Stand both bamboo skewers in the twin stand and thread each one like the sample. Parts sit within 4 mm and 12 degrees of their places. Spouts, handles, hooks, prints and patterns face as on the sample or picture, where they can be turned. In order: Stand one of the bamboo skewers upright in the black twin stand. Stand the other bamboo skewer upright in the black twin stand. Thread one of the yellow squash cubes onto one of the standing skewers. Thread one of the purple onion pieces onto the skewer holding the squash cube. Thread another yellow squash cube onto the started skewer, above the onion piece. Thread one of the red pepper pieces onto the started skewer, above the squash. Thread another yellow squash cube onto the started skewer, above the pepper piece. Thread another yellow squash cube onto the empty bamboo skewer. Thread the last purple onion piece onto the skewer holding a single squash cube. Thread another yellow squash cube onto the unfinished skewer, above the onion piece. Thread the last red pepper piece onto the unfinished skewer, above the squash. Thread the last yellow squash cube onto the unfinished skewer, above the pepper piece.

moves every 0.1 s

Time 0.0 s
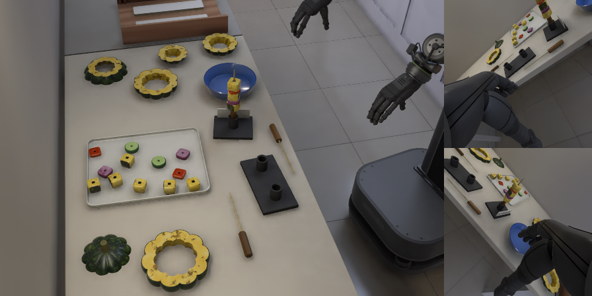C544 R570711591500600500408500462080t513490603i518589604m503590605r489590602l476588586e603655675 L611724514500600500592500539081t513510603i518411604m503410605r489410602l476412586e694669480

R501499500 L501499500
L502494496
L502486488
L504474477
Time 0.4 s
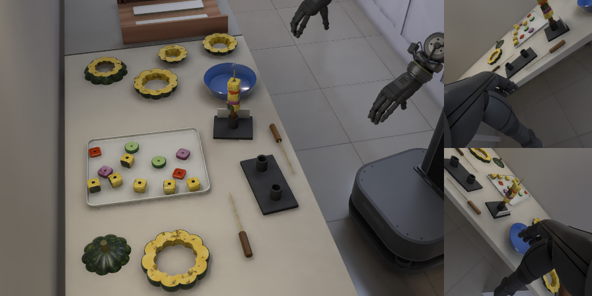C544 R570711591500600500408500462080t513490603i518589604m503590605r489590602l476588586e603655675 L611722512500600500592500539081t513510603i518411604m503410605r489410602l476412586e695668479

L505462465
L506454458
L507450455
L507455459
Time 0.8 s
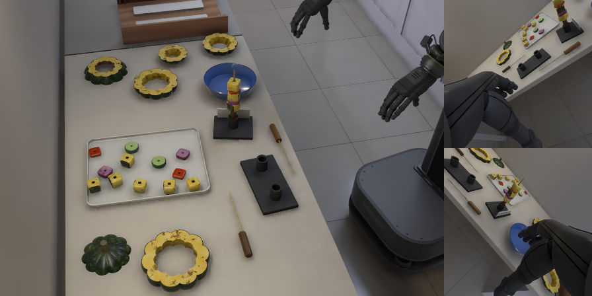C544 R570711591500600500408500462080t513490603i518589604m503590605r489590602l476588586e603655675 L613708499500600500592500539081t513510603i518411604m503410605r489410602l476412586e701659474

L506463467
L504475479
L502486489
hold
